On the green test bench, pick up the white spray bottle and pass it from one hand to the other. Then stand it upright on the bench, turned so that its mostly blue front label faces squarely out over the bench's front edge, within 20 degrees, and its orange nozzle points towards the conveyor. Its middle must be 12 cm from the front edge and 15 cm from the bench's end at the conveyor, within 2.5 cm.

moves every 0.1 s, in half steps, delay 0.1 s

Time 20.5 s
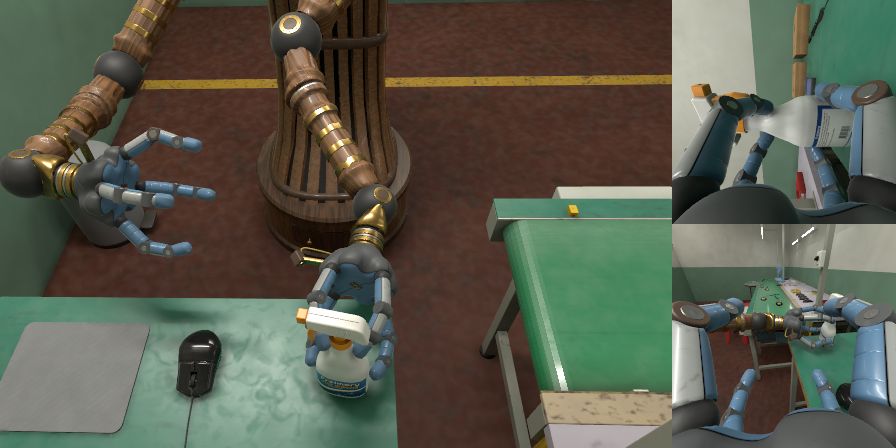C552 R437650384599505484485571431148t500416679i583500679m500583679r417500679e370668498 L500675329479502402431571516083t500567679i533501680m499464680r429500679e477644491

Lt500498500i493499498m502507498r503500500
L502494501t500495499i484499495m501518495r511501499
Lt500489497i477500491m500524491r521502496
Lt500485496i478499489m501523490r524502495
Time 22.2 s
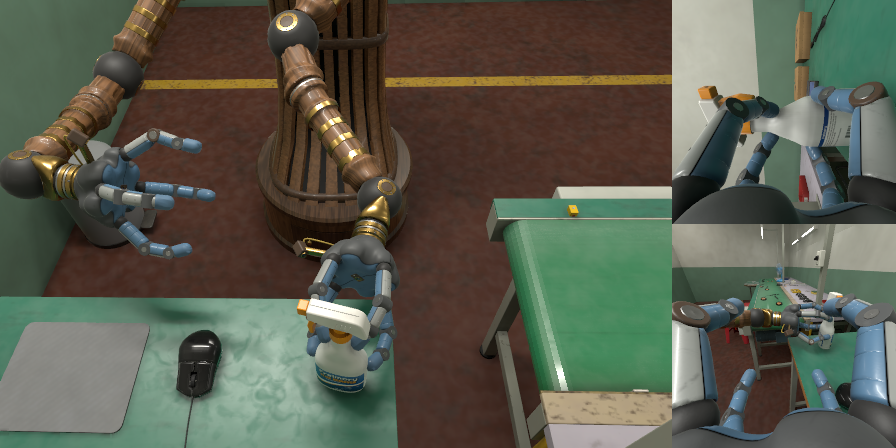C552 R437651384599505484485571431148t500416679i583500679m500583679r417500679e370668498 L500670333471502404433571522074t500563678i527504678m495470678r433500679e475642492

L504460548497536501500t500486498i485491492m509517492r520510496e522502480
L504466548497538501500e530508475
L502470548498538499500e536512473
L502472548498538499500m510516492r521511495e541512470
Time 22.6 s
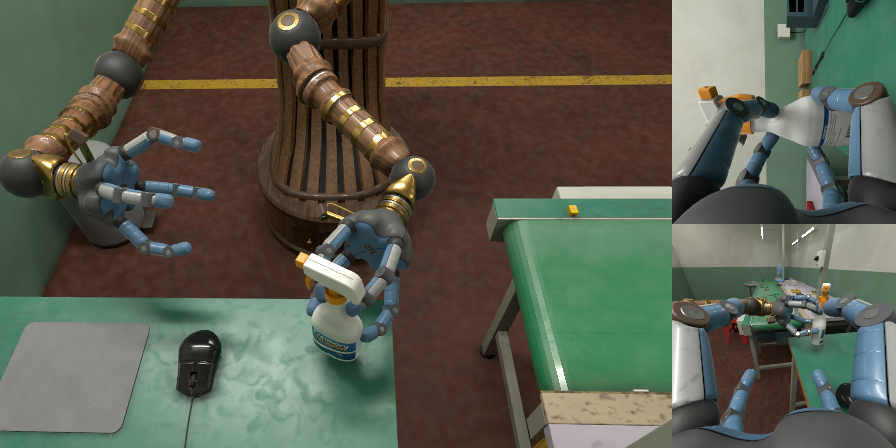C552 R437651384599505484485571431148t500416679i583500679m500583679r417500679e370668498 L499663344448502415440570538074t500564679i527504678m495470678r433501679e478643489

L502474548497538501500e546512468
L500476547497538501500e549508465
L501476545497540501500e552504462
R501498503 L501476545498540499500
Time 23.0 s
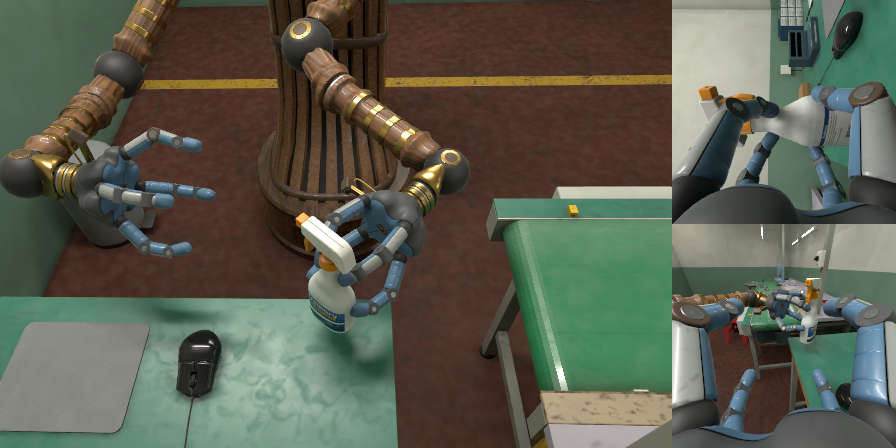C552 R437651384599505484485571431148t500416679i583500679m500583679r417500679e370668498 L498659355427502432453571553074t500564679i527504678m495470678r433501679e486645483

R504498501 L501478545500538500500t499486497i486490493m511515493r521509496
R514498503500498500500 L501478545499538502500
R529502502500496500500 L501480545497538501500
R542506501500494500500 L500482540497534501500
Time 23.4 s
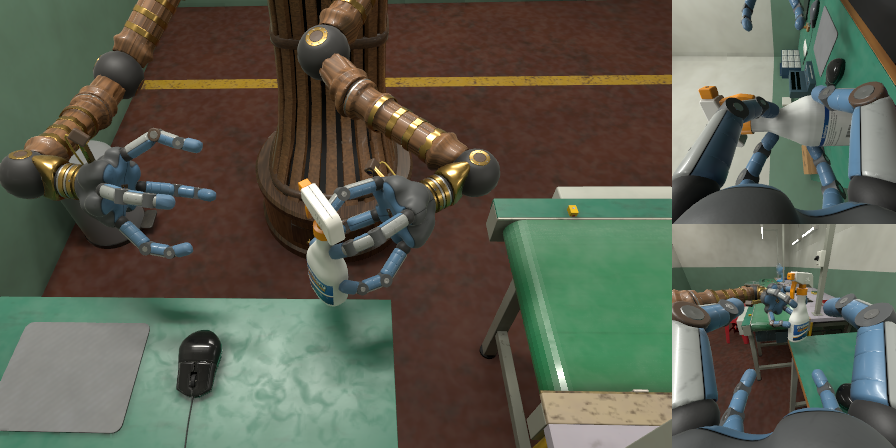C552 R438651384599505485486571431148t500416679i583500679m500583679r417500679e371668497 L496655365411502455469570564074t500564679i527504678m495470678r433501679e495645478

R551506501500492500500 L503482533497530501500t499485497m512515493e556528482
R555506501499492502500 L504480531497530501500e575572498
R561508501499492502500 L500486536499530502500e592592506
R570510502500492500500 L497490537499530502500e593578506
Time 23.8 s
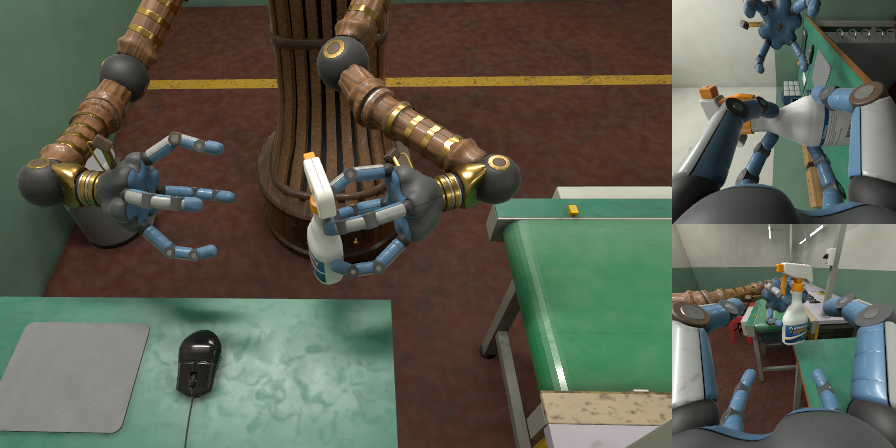C552 R449653384599506490489571430148t500416679i583500679m500583679r417500679e376667493 L496652373403503476485571569074t500564679i527504678m496470678r433501679e508657477

R568508501500492500500 L497490537499530504500e591556501
R559508500500492500500 L500488534499528504500e584536497
R549506501500494500500 L500488528499522504500e568522495
R535504502500496500500 L501490520499516504500e551510495
